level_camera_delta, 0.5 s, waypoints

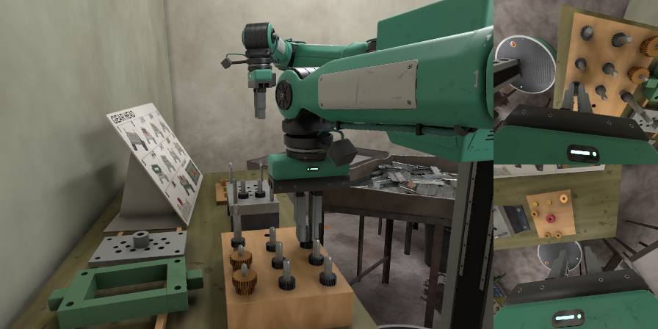R 35 93 963, -1 100 -1, -17 1 99, 36. L 85 228 473, 0 100 0, -99 0 -11, 8. Camera 1141, -1 24 97, 100 4 0

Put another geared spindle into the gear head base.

L500473500500500500492
